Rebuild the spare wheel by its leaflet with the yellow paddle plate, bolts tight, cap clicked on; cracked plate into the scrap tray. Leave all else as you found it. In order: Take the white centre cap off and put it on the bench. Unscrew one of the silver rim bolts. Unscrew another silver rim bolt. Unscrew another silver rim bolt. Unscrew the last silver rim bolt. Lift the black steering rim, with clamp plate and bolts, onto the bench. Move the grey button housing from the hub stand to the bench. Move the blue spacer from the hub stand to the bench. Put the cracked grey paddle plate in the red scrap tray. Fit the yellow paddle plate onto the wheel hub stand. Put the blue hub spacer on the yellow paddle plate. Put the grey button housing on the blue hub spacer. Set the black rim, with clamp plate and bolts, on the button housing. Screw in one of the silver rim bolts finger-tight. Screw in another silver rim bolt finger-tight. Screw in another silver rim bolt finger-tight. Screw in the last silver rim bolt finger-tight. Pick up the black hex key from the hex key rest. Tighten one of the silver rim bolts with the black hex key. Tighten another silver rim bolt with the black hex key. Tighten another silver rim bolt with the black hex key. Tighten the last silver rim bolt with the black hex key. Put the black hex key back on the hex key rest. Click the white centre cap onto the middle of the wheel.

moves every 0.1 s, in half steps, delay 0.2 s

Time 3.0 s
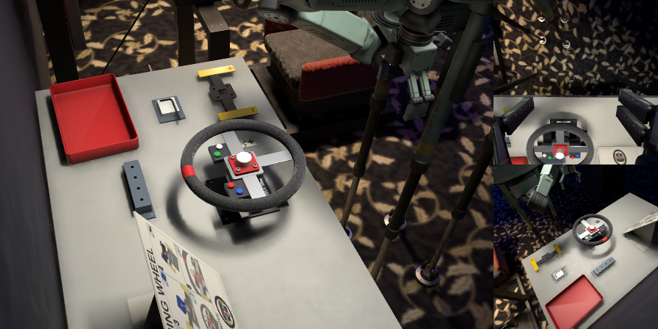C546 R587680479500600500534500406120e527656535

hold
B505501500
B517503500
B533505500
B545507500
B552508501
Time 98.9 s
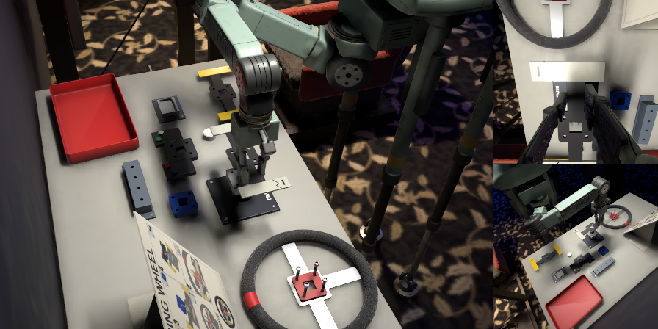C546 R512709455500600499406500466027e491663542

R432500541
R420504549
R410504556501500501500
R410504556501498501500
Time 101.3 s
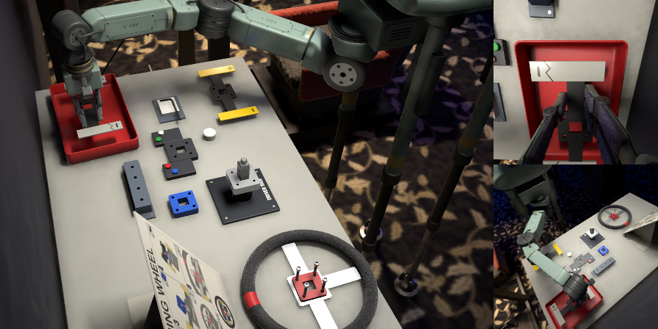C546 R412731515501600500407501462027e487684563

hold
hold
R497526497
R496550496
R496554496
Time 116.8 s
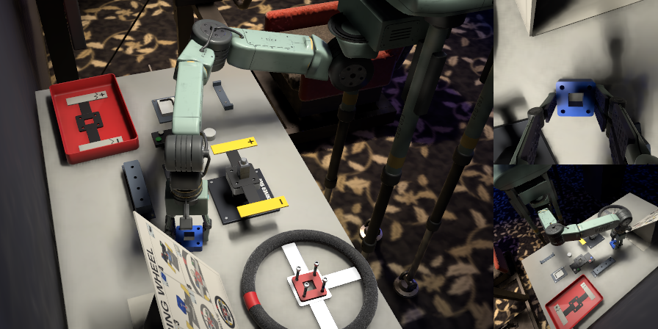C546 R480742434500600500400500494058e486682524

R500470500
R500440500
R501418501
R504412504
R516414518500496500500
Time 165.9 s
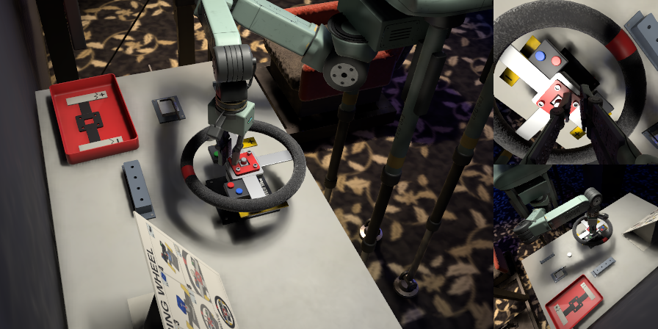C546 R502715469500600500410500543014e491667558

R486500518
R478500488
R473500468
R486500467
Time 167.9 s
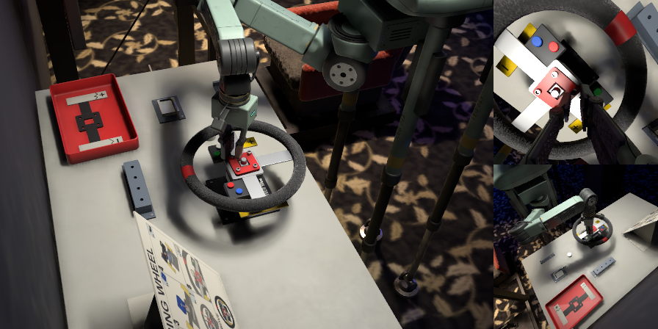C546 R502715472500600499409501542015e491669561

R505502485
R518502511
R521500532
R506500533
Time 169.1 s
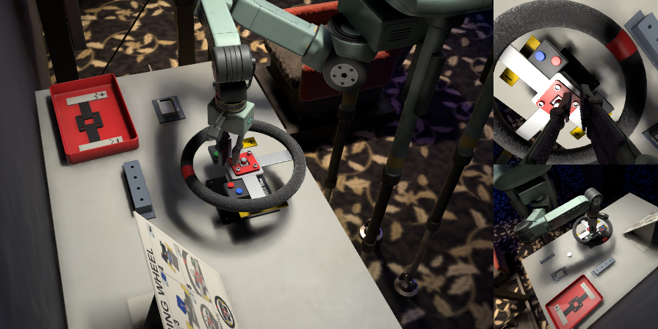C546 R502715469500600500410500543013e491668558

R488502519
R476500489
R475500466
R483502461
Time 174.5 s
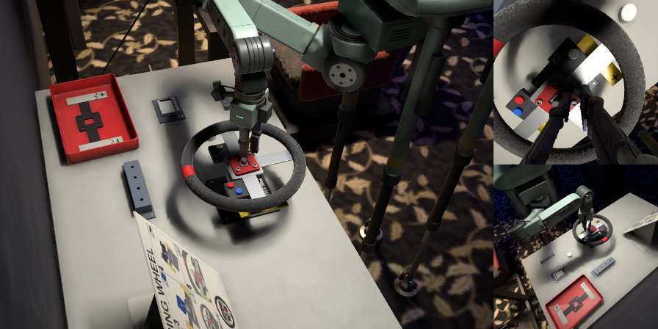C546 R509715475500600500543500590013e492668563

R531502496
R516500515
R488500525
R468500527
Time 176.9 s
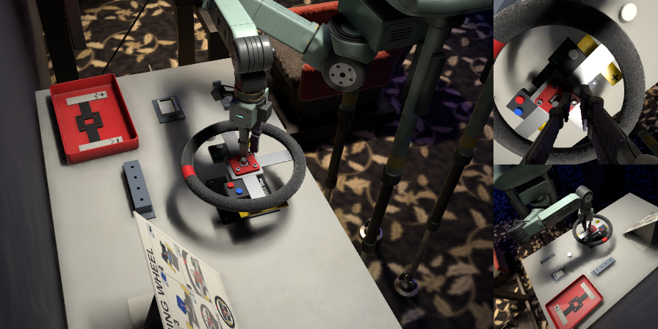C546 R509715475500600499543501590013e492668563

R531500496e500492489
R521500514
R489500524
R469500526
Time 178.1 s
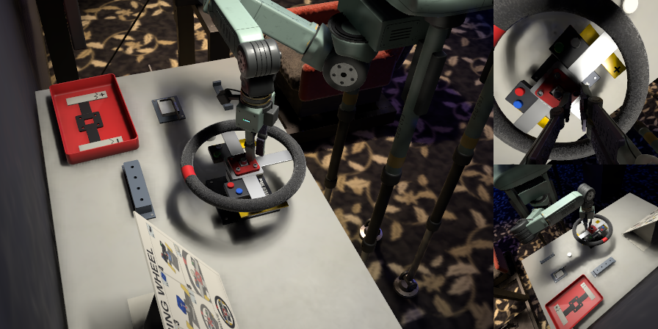C546 R514715473500600500543500591014e492667561

R467500514
R483500496e495504486
R509500483
R531502480
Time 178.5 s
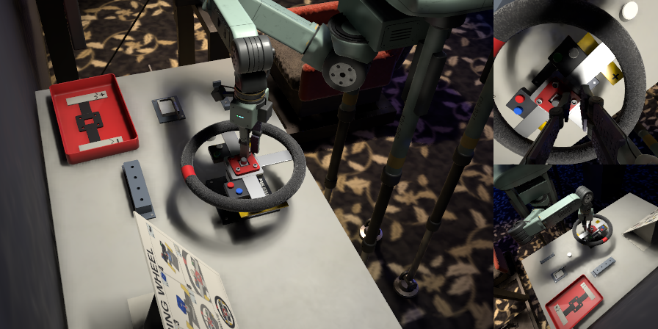C546 R509715475500600499542501591013e491669563

R531500496
R516500515
R488500525
R468500527
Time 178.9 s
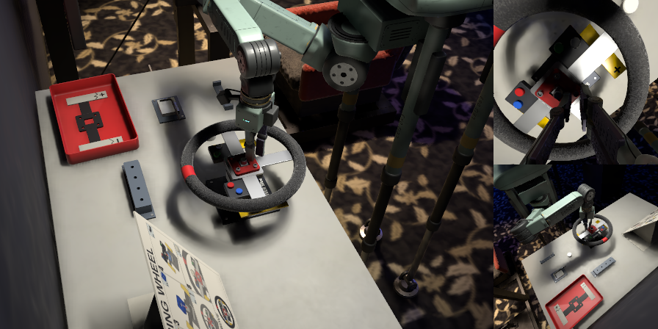C546 R514715473500600500543500590014e492667561

R467504514
R485504495
R511502482
R531500480
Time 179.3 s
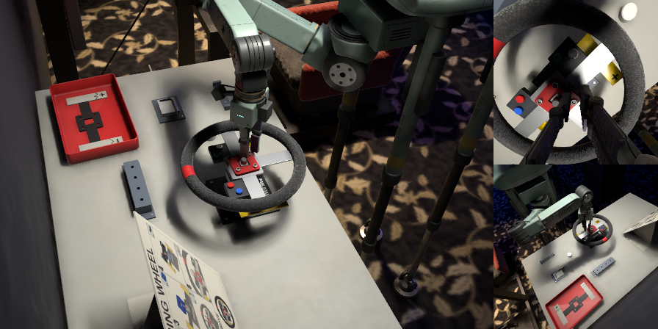C546 R509715475500600499542501591013e492668563

R531500496
R518500514e501504510
R488500525e500514524
R468500527
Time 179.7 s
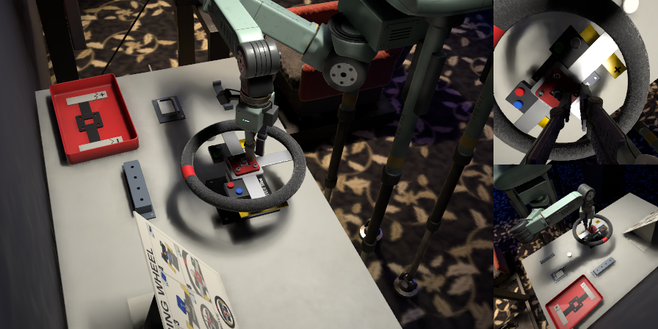C546 R514715473500600500543500591014e492667561

R467502514
R485504495
R509502483
R531502480
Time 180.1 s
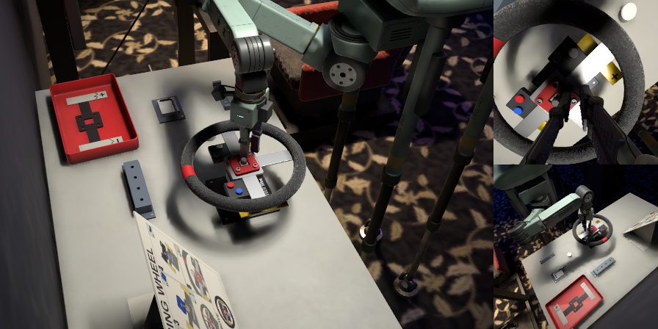C546 R509715475501600499542501591013e491669563

R531500496
R518502514
R489500524
R471500527
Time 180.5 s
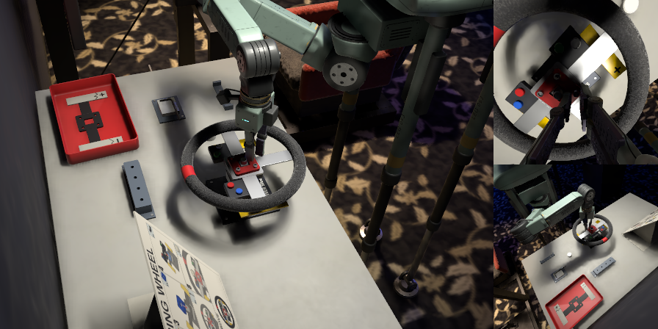C546 R514715473500600500543500590014e492667561

R470502514
R482502498
R500500489
R516500491e498498483
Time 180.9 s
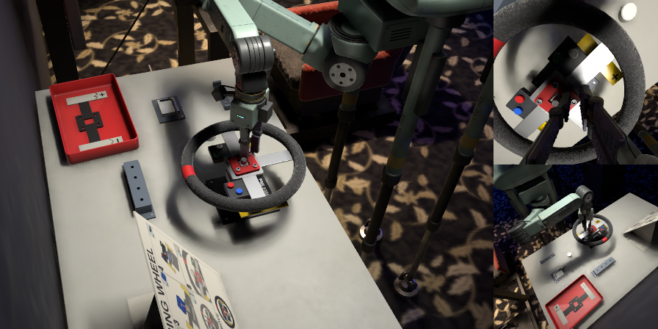C546 R509715475500600499542501591013e492668563

R517500495e498500489
hold
hold
hold
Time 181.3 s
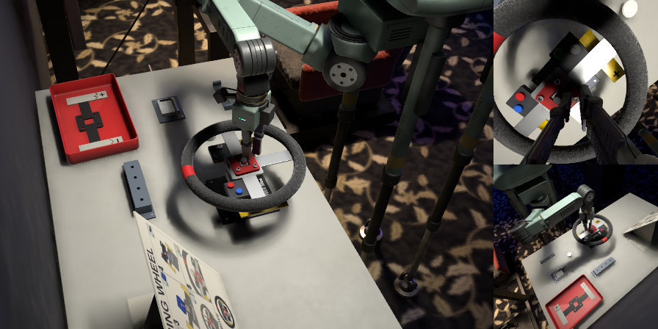C546 R512715474500600500543500590013e491668561

R497472500500500500497
R496448501
R490448509501504501500
R478464517500510503500
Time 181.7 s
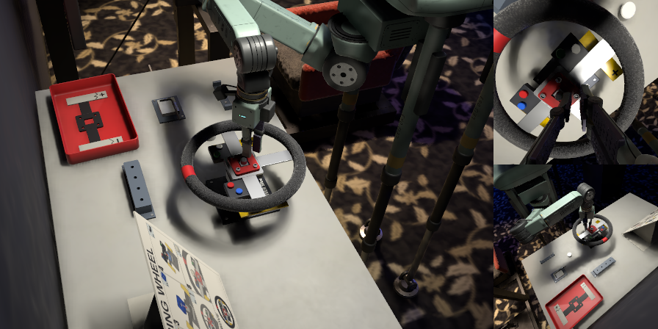C546 R511709474500600500542500591010e492666560

R459480529498516504500
R443494539497520506500e511510547
R430502551497526506500e513516559
R421502556497528506500e519514562
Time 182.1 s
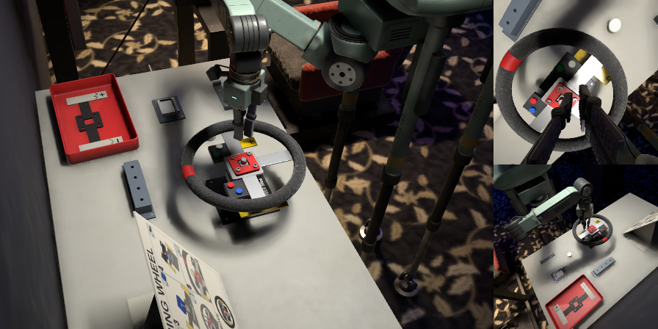C546 R503704479497600499552503585010e495665568

R417502560495530507500e523512560
R418502559497530508500e522512556
R417502560497532508500e523510552
R418502559495530507500e522512545
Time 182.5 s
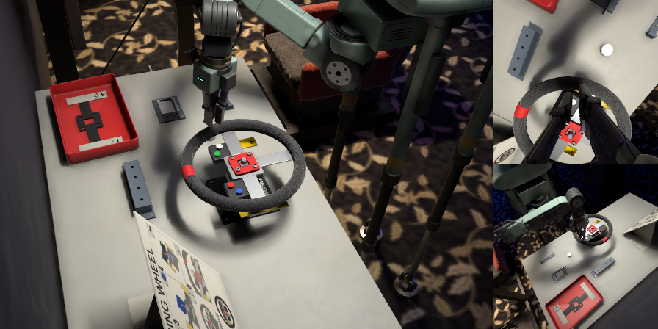C546 R485705492492600497570508571010e499668581

R415502561494532508500e521516543
R417502560494530508500e518514538
R415502559493530507500
R420502555493530507500
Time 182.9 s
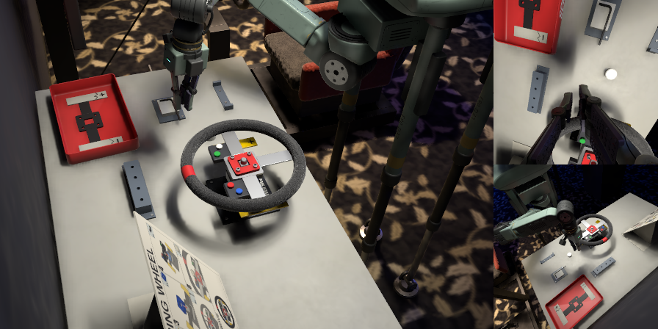C546 R466705505486599495584514553010e503671590

R430502551495526507500
R444502540495520507500
R466500523496512504500
R488500508
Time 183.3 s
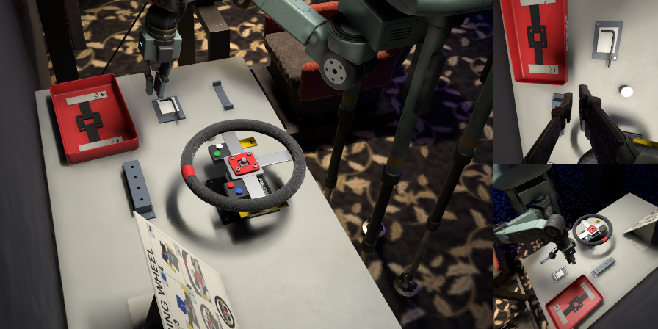C546 R451706516481598493592520535010e506673595

hold
hold
hold
hold
B496501500
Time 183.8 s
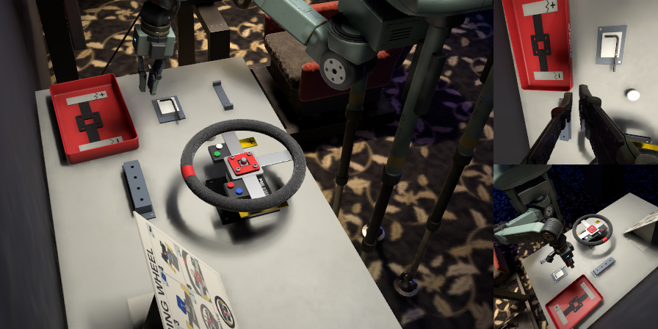C546 R449706517481598493592521533010e506673595

B485503500
B470506500
B457509500
B448511500
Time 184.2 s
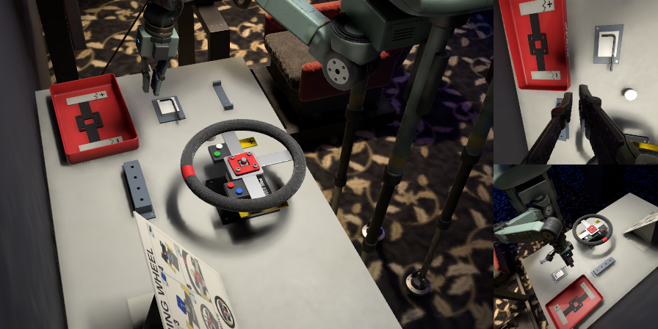C546 R455706518481598493592520533010e512673596

B447512501
B449511501
B458509500
B469507500
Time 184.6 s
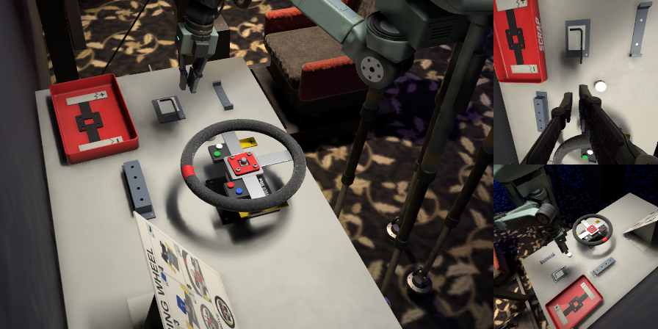C546 R479705521480598493592521533010e535673599

B486503500
hold
hold
hold
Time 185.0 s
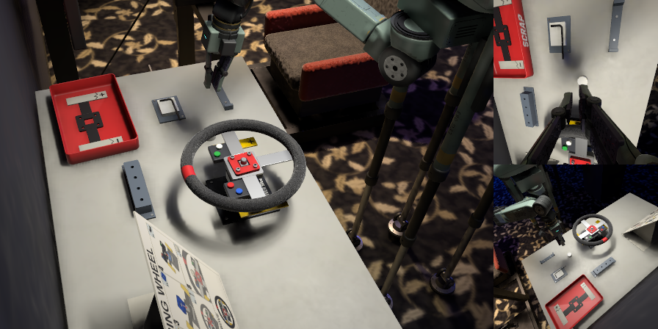C546 R488706522480598493592521533010e544673601

hold
hold
hold
R484526515497500508500
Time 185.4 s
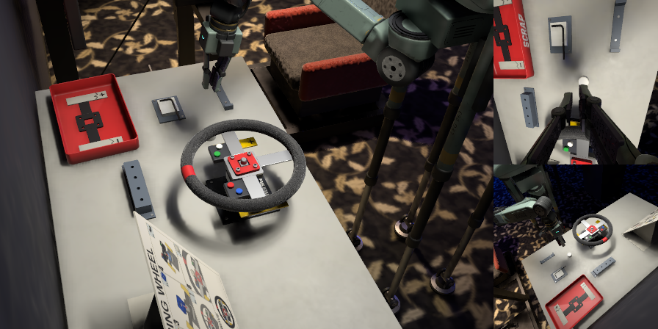C546 R487706522480598493592521533010e544673600

R469554531493500520500
R457574542492500527500
R451580545489500529500
R453582540490500528500
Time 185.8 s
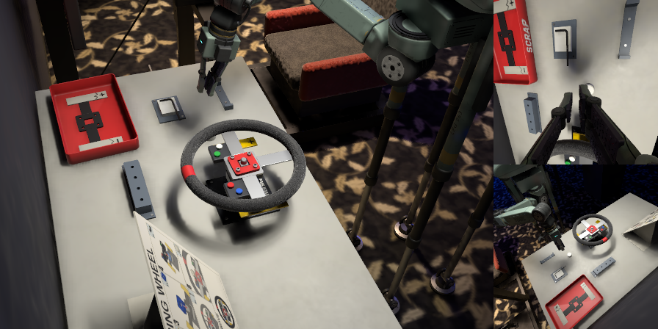C546 R481716528469594489589533532010e547681608

R456576532492500524500
R463564515495500515500
R473550503
R485530498
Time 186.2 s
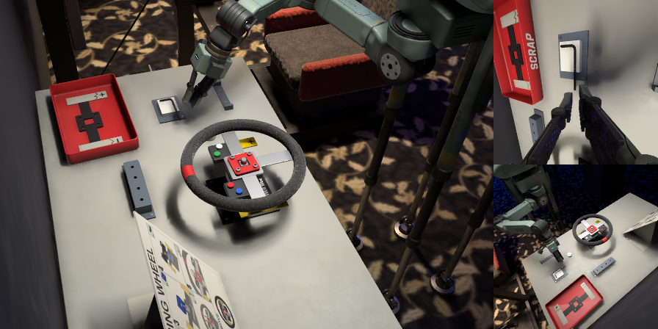C546 R471732534454587483582549530010e553694616

hold
hold
hold
hold
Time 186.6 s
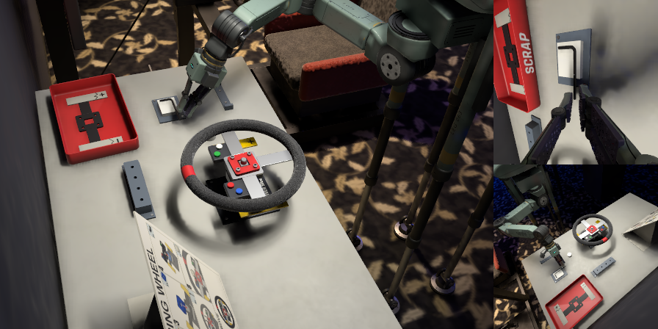C546 R470736534453587483582550530010e552696615

R490512498499500501500
R482524495
R483528494
R487524495
R493514498
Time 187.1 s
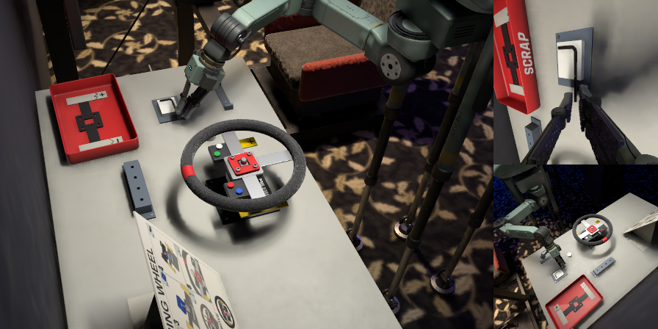C546 R467739533453587483581550529010e551699614

hold
hold
R500500500500500500490
hold
hold
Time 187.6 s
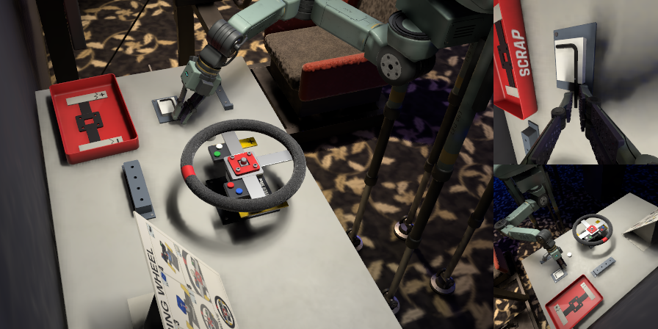C546 R466742533453587483581550529010e550700614

hold
hold
hold
hold
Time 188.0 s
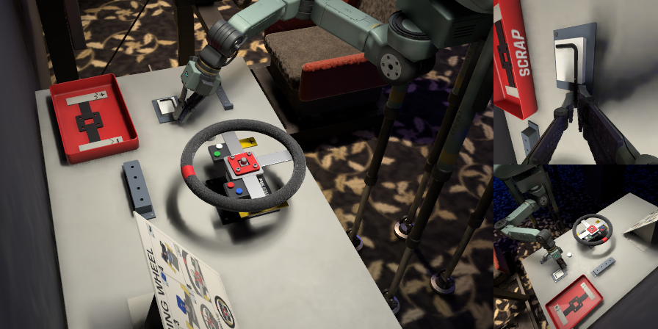C546 R466742533453587483581550529004e550700614

hold
R500470500
R500444497503498500500
R504434496511482503500
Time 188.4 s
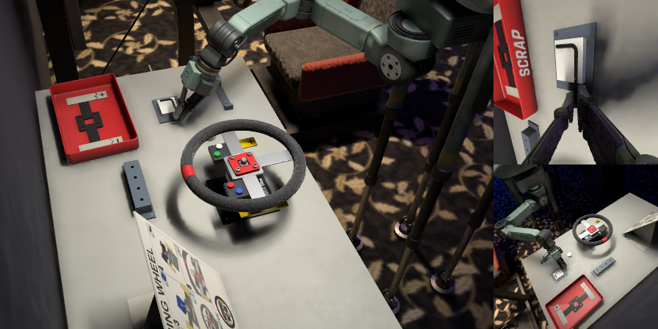C546 R466741533453587483582550529004e550698614

R506436492520464507500
R510446488532442511500
R513458485540424514500
R516468482547414516500
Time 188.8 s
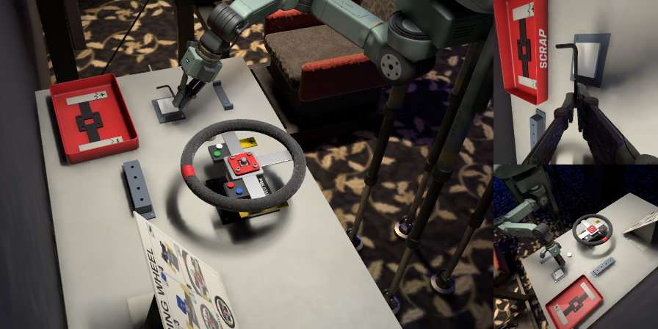C546 R467727531453587483572549550004e550689612

R518470481550408516500
R518472481552406518500
R516476482550406516500
R515476481550406516500
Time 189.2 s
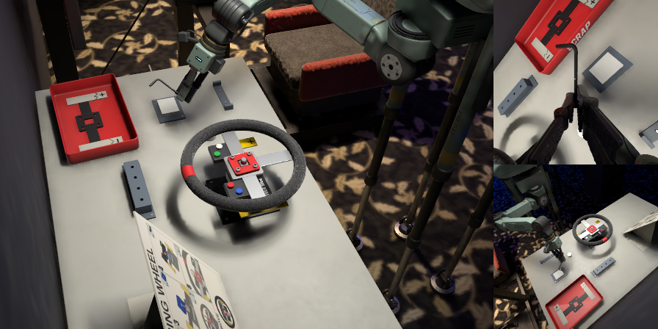C546 R470720528453587483517528595004e550682611

R516476479549408518500
R516476479549406518500
R516476479549406518500
R518476478547406516500
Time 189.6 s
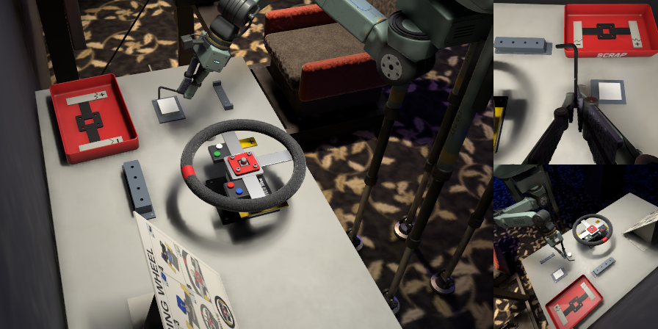C546 R474714523453587483448489585004e550678609

R520476474549404518500
R518476470543404517500
R520476465540404517500
R522478458536400519500e482512486
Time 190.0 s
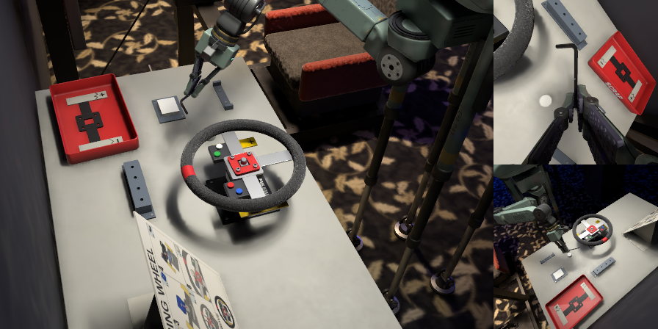C546 R478709518454587481412458522004e549675607

R522480450529400517500
R524480435518400516500
R526484422504406513500
R525490415487424509500
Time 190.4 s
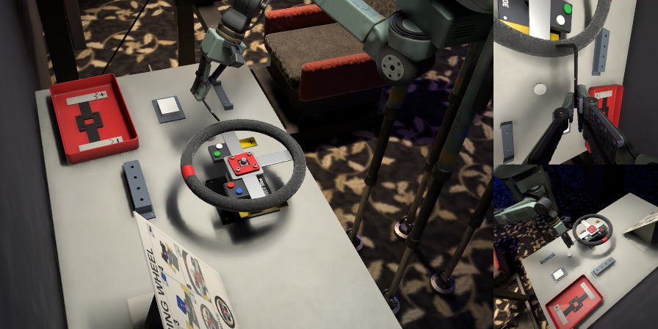C546 R483704508461587470431451448004e544679604

R522494415476440503500
R521496419469452501500
R521496419464456503500
R521496419463458507500
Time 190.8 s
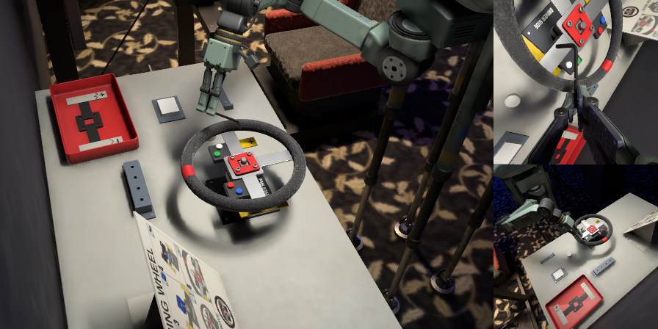C546 R489702490480580443469440426004e536693598

R521496419461460508500
R517500427464466508500
R515508440470472509500
R512522462480484505500
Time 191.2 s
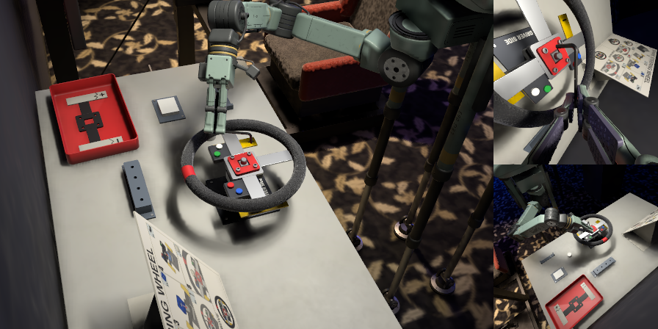C546 R493701472498560420494420440004e531710590

R503530486491494502500
R500520497
R500508500
hold
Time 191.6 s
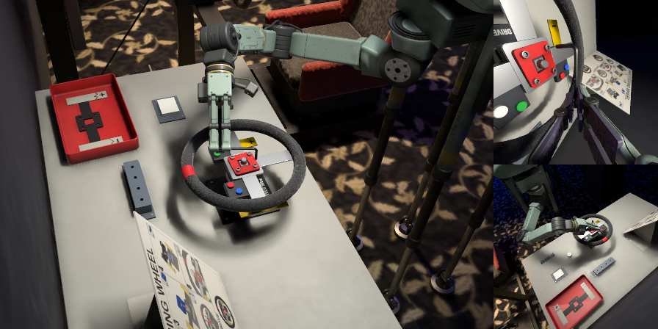C546 R495706465505550414503413450004e531720587

hold
hold
R500504500
R500508500501500499500
R499514496513500493500
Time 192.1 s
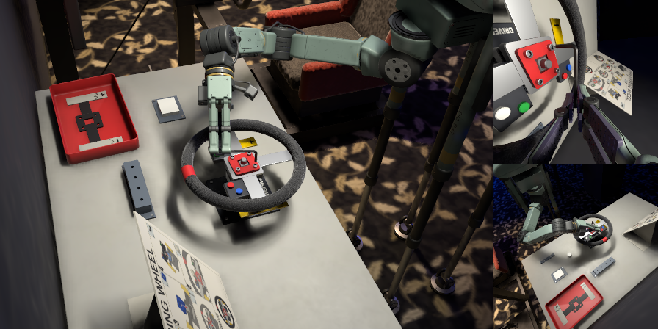C546 R495706465505550414503414450004e531720587

R496518493525500488500
R497516494519500491500
R499510499
hold
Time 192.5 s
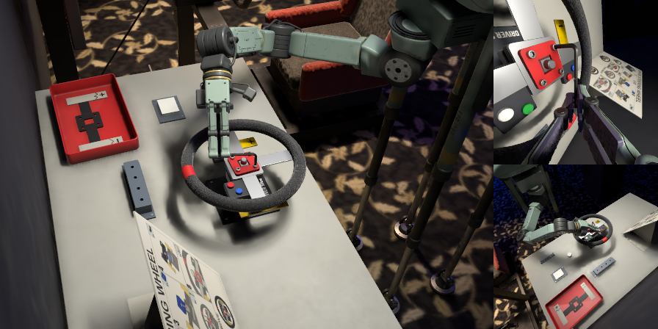C546 R495709464508559420499420440004e529714584

R499502499
R500500500494500503500
R503498503487500507500
R503496506484500509500
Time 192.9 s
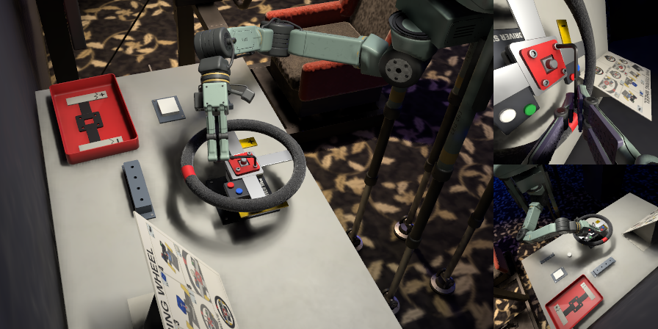C546 R495710464508560420498420440004e529715584

R503496506484500509500
hold
hold
hold
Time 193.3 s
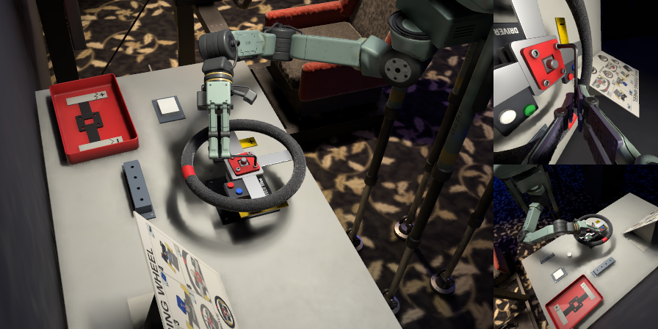C546 R495710465505550414503414450004e532722587

hold
hold
R499504501500500494500
R497510500501500486500
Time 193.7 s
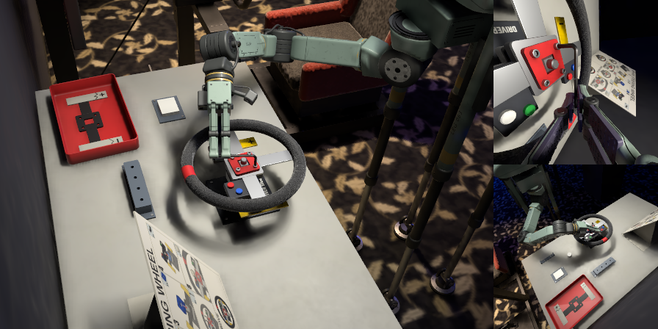C546 R495710465505550414503414450004e532721587

R494514500501500480500
R494516500501498480500
R496514501501500483500
R497512500501500486500
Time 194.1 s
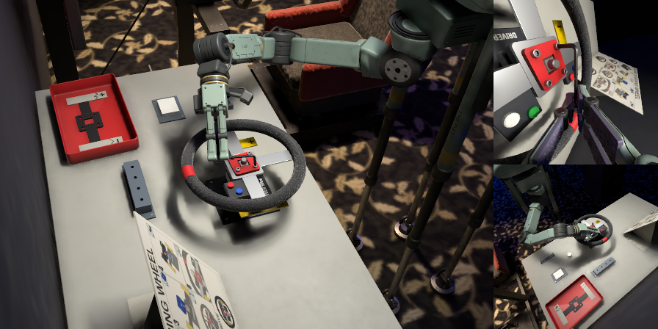C546 R494712465512550414492414449004e531723585

hold
R500504500502500496500
R500504500
hold
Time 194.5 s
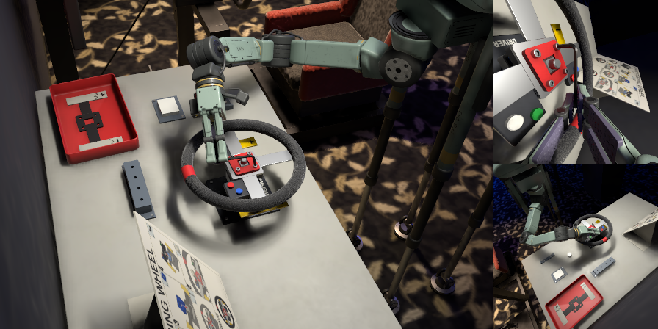C546 R494713465515549414486415449004e531724584

hold
R500498500500500506500
R501496499500500508510
R500496500501500507507
R500498500500500503500
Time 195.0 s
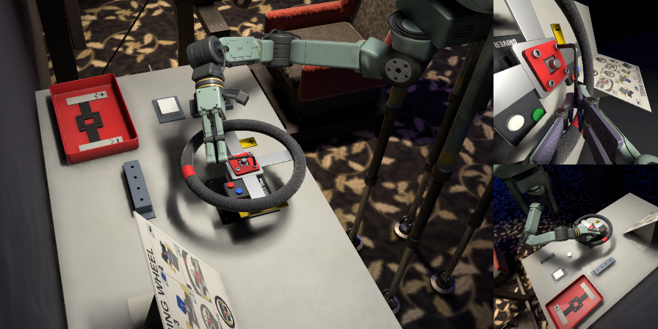C546 R494713465514549414487415449004e531723585

hold
R500500500501500501500
R500500500510500502500
R501498499520498501500
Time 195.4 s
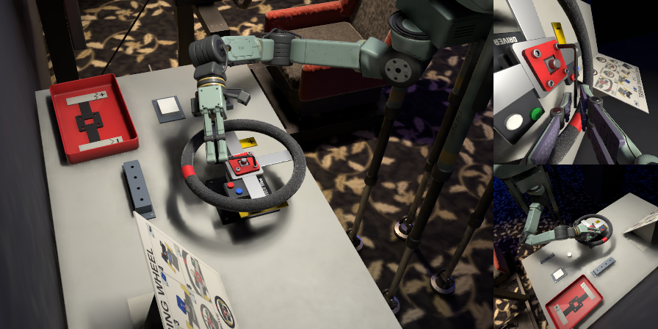C546 R494713465513550414489415449013e531723585

R503498497532498503500
R504498496542496505500
R504498496549496506500
R506498495556496508500
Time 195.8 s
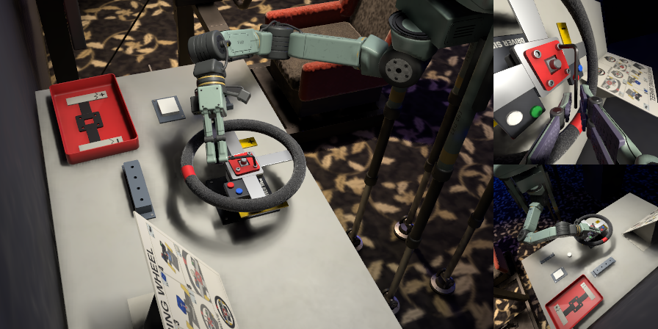C546 R494713465513565425492425434013e527709581

R506498495558494510500
R507498496558494510500
R506500497556494508500
R503500497552494509500
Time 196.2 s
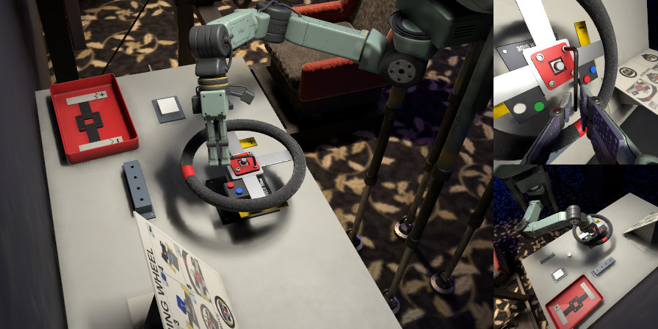C546 R495712464510590458499458409013e523686565

R503500497546494509500
R504500499536494507500
R503500497522496504500
R500500500507500502487
